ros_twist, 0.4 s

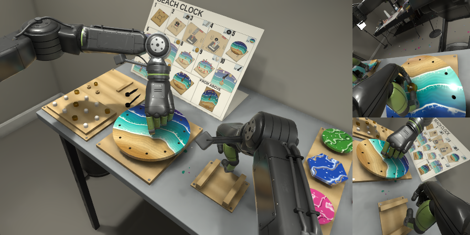R 553 -126 79, 0 0 -100, 50 86 0, 10, tips 17 29 106, 17 65 107, 6 43 74, -10 40 66, -22 39 60. L 497 90 40, 0 0 -100, 56 83 0, 11, tips 19 -29 106, 18 -64 108, 6 -45 63, -10 -43 56, -22 -42 51. Base. Camera 204 -349 571, 48 56 -68, 79 -61 6

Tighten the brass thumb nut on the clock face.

right_twist: {linear: {x: 0.000, y: -0.001, z: 0.000}, angular: {x: 0.00, y: 0.00, z: 0.00}}
right_gripper: {position: 0.010}
right_thumb: {thumb_x: 0.000, thumb_y: 0.000, thumb_z: 0.000}
right_index: {index_x: 0.000, index_y: 0.000, index_z: 0.000}
right_middle: {middle_x: 0.000, middle_y: 0.000, middle_z: 0.000}
right_ring: {ring_x: 0.000, ring_y: 0.000, ring_z: 0.000}
right_little: {little_x: 0.000, little_y: 0.000, little_z: 0.000}
left_twist: {linear: {x: -0.007, y: -0.001, z: 0.001}, angular: {x: -0.01, y: -0.01, z: -2.02}}
left_gripper: {position: 0.000}
left_thumb: {thumb_x: 0.000, thumb_y: 0.000, thumb_z: 0.000}
left_index: {index_x: 0.000, index_y: 0.000, index_z: 0.000}
left_middle: {middle_x: 0.000, middle_y: 0.000, middle_z: 0.000}
left_ring: {ring_x: 0.000, ring_y: 0.000, ring_z: 0.000}
left_little: {little_x: 0.000, little_y: 0.000, little_z: 0.000}
cmd_vel: {linear: {x: 0.000, y: 0.000}, angular: {z: 0.000}}
